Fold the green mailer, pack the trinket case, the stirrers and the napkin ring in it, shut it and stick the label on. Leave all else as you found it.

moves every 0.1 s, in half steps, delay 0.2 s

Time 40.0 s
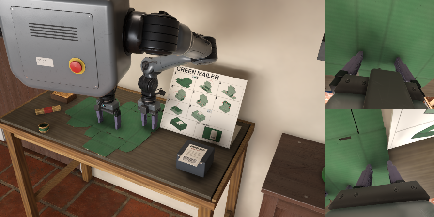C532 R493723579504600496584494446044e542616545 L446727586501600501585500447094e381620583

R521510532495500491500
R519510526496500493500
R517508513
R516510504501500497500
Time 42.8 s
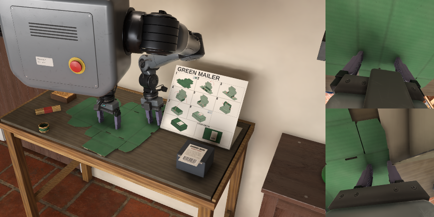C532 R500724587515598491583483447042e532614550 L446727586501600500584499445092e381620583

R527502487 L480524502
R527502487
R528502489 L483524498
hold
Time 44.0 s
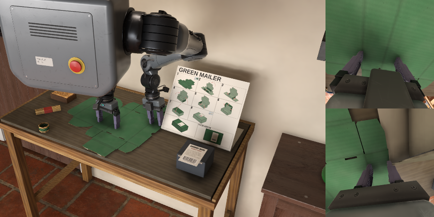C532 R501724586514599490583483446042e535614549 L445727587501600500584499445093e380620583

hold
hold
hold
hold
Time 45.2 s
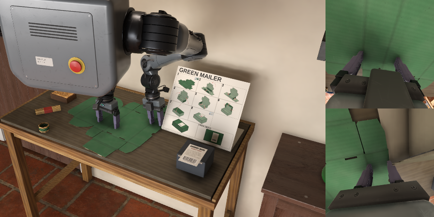C532 R502724585514599490582483446042e535614549 L444727587501600501584500445093e380620583

R518502495
R513502495
R507502496500500496500
R501502497500502496500
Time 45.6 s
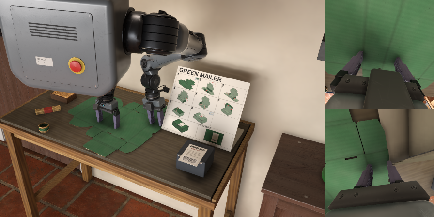C532 R502724585514598490582483446043e534614549 L444727587501600501584500446093e380620583

R495502499 L489522493
R486502499 L489520493
R479500491501502502500 L489518493
R477498483502502503500 L489516493
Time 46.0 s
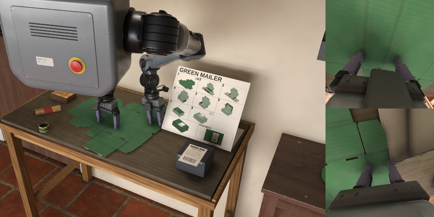C532 R501724586516598489581481445044e532615550 L444727587501600500584499446093e380620583

R475496473504500507500
R472496463506500510500
R480496454507500512500
R487496450510500513500
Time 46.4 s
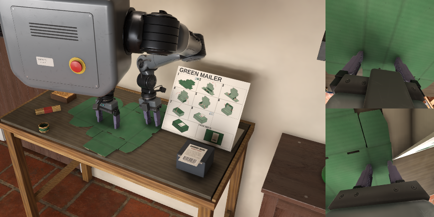C532 R497723583513599491582484444044e534615549 L444727587501600500584499446093e380620583

R490496446512500516500
R493496444510500517500
R496498449509500516500
R494500457507500512500
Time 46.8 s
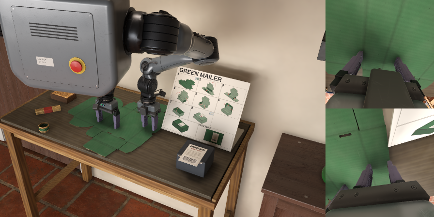C532 R494722573503600499583497444044e547616542 L444727587501600500584499446093e380620583

R496504468504500507500
R497504483502500503500
R498504492
hold
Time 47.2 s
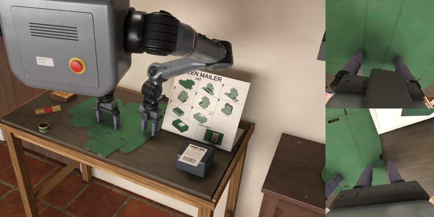C532 R493722564494600504582507444044e556616533 L444727587501600501584499446093e380620583

hold
hold
hold
hold
hold
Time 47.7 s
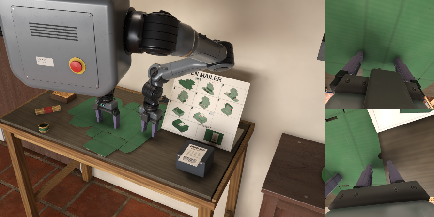C532 R493722563494600504582508444044e557616533 L444727587501600500584499446093e380620583

hold
hold
hold
hold
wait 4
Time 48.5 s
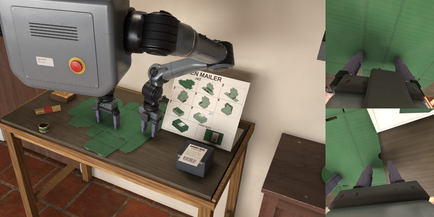C532 R493722563494600504582508444044e557616533 L444727587501600500584499446093e380620583

hold
hold
hold
R496508498
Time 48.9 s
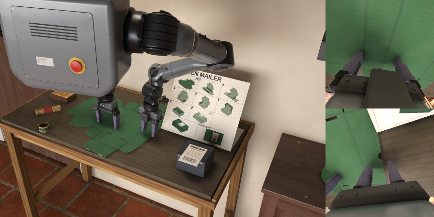C532 R493722563494600504582508444044e557616533 L444727587501600500584499446093e380620583

R497516499
R495524503
R494526506500498500500
R490520506
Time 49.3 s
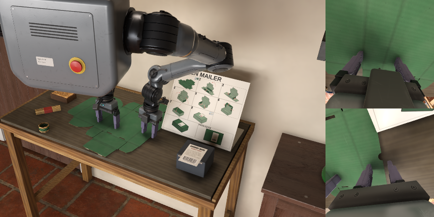C532 R493724564494600504582507444044e556617533 L444727587501600500584499446093e380620583

R485510506e486502512
R482506508
R476506511
R481504506
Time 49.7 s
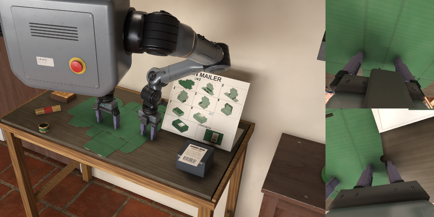C532 R492727565494600504583507444044e553618534 L444727587501600501584500446093e380620583

R482504505
R482502505
R482500505
R482496505
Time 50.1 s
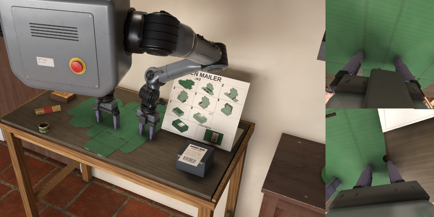C532 R491727566495600504583506444045e551619536 L444727587501600501584500446093e379620583

R484490504
R484482504501500502500
R485476506 L493516492
R487478505
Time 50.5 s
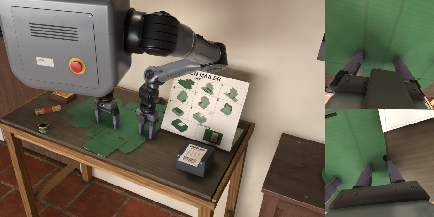C532 R490726566496600503583506444046e551619536 L444727587501600500584499446093e379620583

R499490498
R501496497
hold
hold
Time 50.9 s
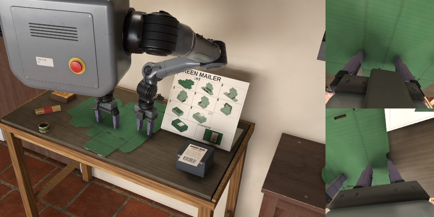C532 R488722567495600504583506444044e551617537 L444727587501600500584500446093e379620583

hold
hold
hold
hold
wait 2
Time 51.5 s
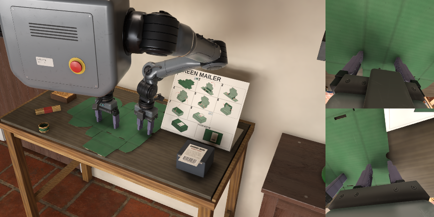C532 R488722567495600504583507444044e551617537 L444727587501600500584500446093e379620583

hold
hold
hold
hold
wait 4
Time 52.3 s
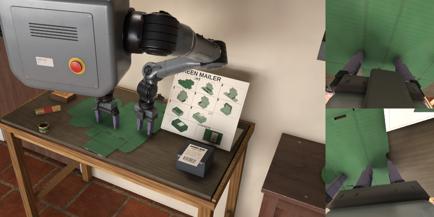C532 R488722567495600504583507444044e551617537 L444727587501600500584500446093e379620583

hold
hold
hold
hold
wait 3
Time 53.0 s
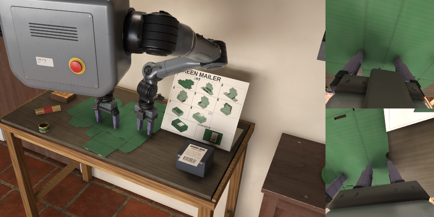C532 R488722567495600504583507444044e551617537 L444727587501600501584500446093e379620583

hold
hold
hold
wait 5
R503502494
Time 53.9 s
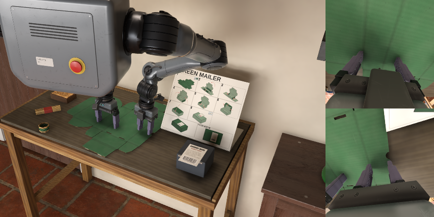C532 R488722567495600504583507444044e551617537 L444727587501600500584500446093e379620583

R507504489 L495518491
R514508485 L495520491
R516514484501500502500 L495522491
R513520486 L495524491
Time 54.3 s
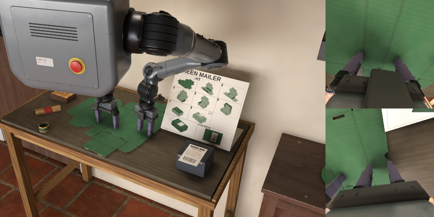C532 R489722566495600504583507444044e552617536 L444727587501600500584500446093e379620583

R504522491
R496518498
R492512502
R487508505
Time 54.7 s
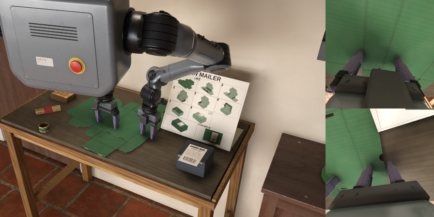C532 R492726564494600504583507444044e554618534 L444727587501600500584500446093e379620583

R482506508
R478506510
R480506509
R480504509
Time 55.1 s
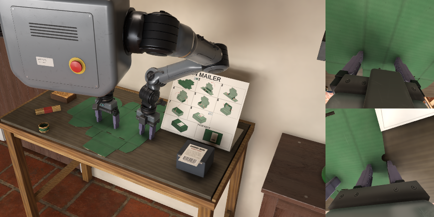C532 R490727565494600504583507444043e552619535 L444727587500600501584500446093e379620583

R478504510
hold
hold
hold
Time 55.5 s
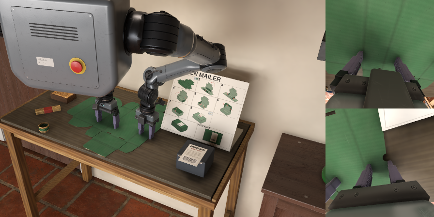C532 R490727566496600503583505444045e550619536 L444727587500600501584500446093e379620583

hold
hold
R480502509
R480500509
R480496509
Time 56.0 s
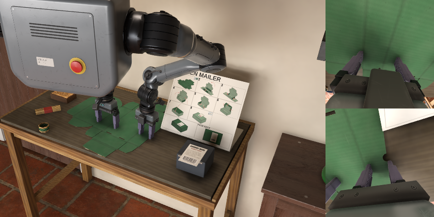C532 R490727566496600503583505444046e550620536 L444727587500600501585500447093e379620583

R480492509
R480486509
R480482509
R480480509502500503500
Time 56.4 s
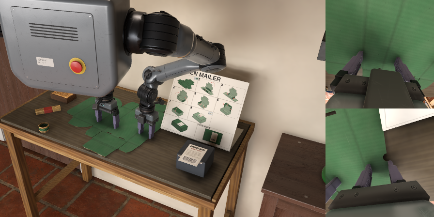C532 R490726566497600503583505444047e550619537 L444727587501600500585500447093e379620583

R480480509
R496490498
R502496496
R499498498
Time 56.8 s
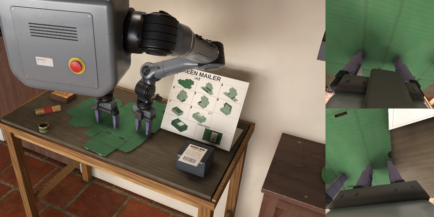C532 R487723568495600504583506444044e550618538 L444727587501600500585499447093e379620583

hold
hold
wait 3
R504502495
hold
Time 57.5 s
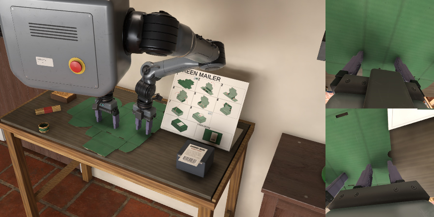C532 R487722568495600504583506444044e550618538 L444727587501600500585500447093e379620583

hold
hold
hold
hold
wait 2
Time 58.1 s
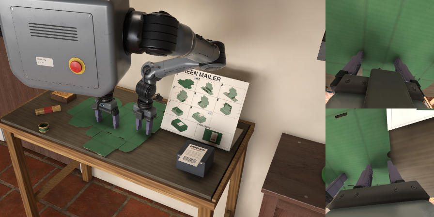C532 R487722568495600504583506444044e550618537 L444727587501600500584499447093e379620583

hold
hold
hold
hold
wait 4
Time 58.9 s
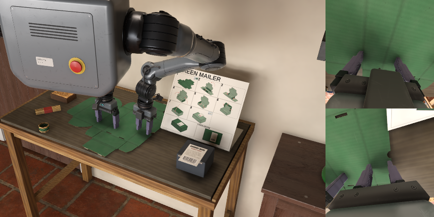C532 R487722568495600504583506444044e550618537 L444727587501600500584499446093e379620583

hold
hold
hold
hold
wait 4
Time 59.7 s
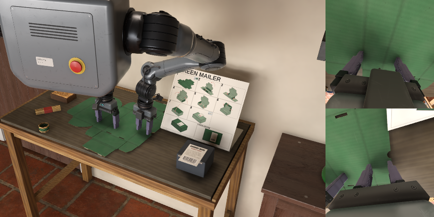C532 R487722568495600504583506444044e550618537 L444727587501600500584500446093e379620583

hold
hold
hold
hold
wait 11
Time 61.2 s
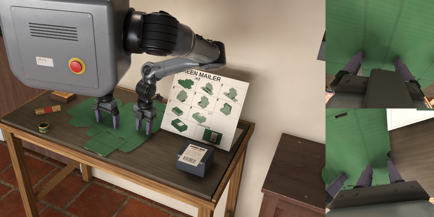C532 R487722568495600504583506444044e550618537 L444727587501600500584500446093e379620583

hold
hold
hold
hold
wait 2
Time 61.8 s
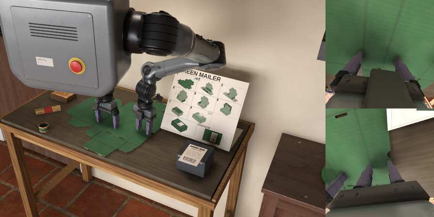C532 R487722568495600504583506444044e550618537 L444727587501600500584500446093e379620583

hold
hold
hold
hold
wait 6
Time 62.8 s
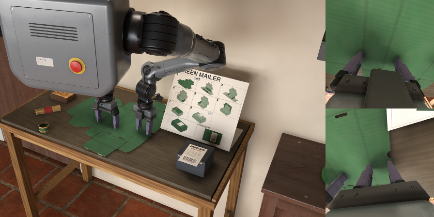C532 R487722568495600504583506444044e550618537 L444727587501600500584499446093e379620583

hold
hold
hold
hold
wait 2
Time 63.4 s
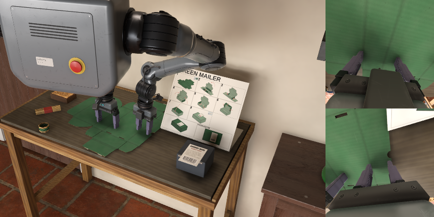C532 R487722568495600504583506444044e550618537 L444727587501600500584500446093e379620583

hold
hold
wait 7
R508496493501498497500
R519488489501498495500
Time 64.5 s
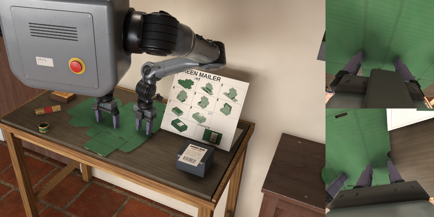C532 R487722568495600504583506444044e550618537 L444727587501600500584500446093e380620583

R537480481506496490500e522478494
R557476474508494486500
R572480466509494488500
R584488461508494491500
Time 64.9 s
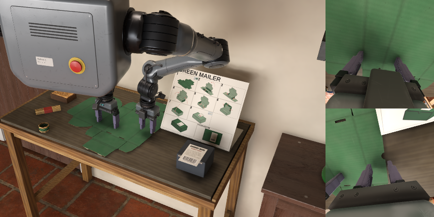C532 R493719565501600507585503447044e553615537 L444727587501600500584500446093e380620583

R594494458507494492500
R596498459508494493500
R598500458506492494500
R600500457506492494500e560464415
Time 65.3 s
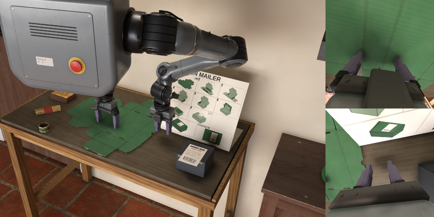C532 R512716558507599514587501451044e566610526 L444727587501600500584499446093e380620583

R598500458509494495500e553460412
R597500461507496496500 L494526490
R593504465503496498500
R590508472502496499500 L494528490
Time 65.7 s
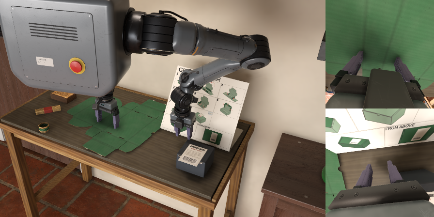C532 R534716549510597520589500455044e579602508 L444727587501600500584499446093e379620583

R589510474
R584510477 L494530490
R574510485
R562510495
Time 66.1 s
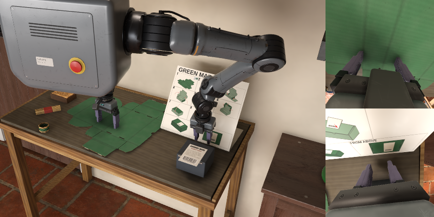C532 R554717544511597521590499457044e585596491 L444727587501600500584499446093e379620583

R541508507
R525504516
R514502517
R512502514
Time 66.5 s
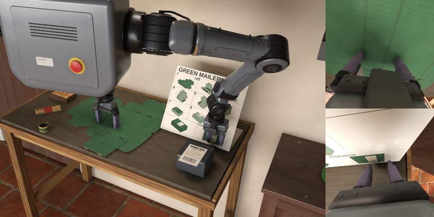C532 R565719545510597521590500457044e586594486 L444727587501600500584499446093e380620583

R512502516
R513500518502500499500
R512500516e499498514
R512500516
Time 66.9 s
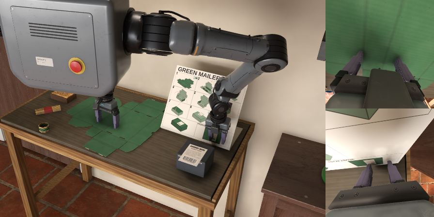C532 R568719548511597521590499457044e586595489 L444727588501600501586500448093e380620583

R513500518
R513500518
R511500519
R512500516 L496530484
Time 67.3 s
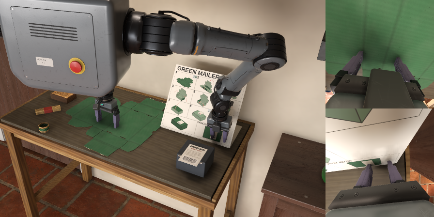C532 R570719551511597521590499457044e585595491 L443727588501600501586500450093e379620583

R508500509
hold
R493498492
R488498484
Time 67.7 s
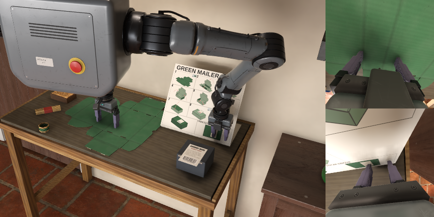C532 R571719554511597521590499457044e585595493 L443727588501600501587500450094e379620583

R487500477
R491500480
hold
hold
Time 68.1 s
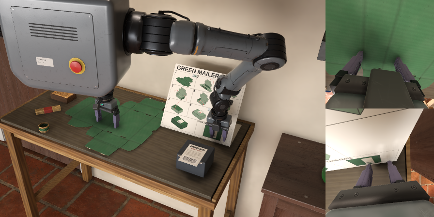C532 R569719552511597522590499457044e585595491 L443727588501600501586500449094e379620583

R501500495
hold
hold
hold
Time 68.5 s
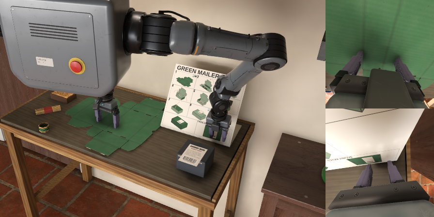C532 R569719551511597522590499457044e586595490 L443727588501600501586500449094e379620583

hold
R500500493
hold
hold
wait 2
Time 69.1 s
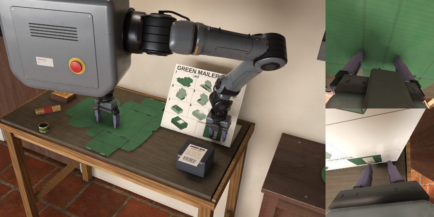C532 R569718551511597522590499457044e586595490 L444727588501600501586500449094e379620583

hold
hold
hold
hold
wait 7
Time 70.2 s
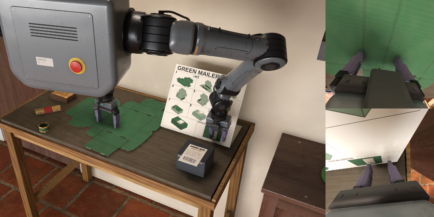C532 R569718551511597522590499457044e586595490 L444727588501600501586500448094e379620583

hold
hold
hold
hold
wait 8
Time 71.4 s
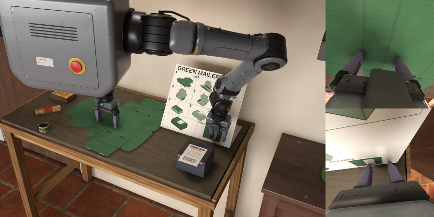C532 R569718551511597522590499457044e586595490 L444727588501600501585500448094e379620583

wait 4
R494500490
R484498484
R471494473
R458492466
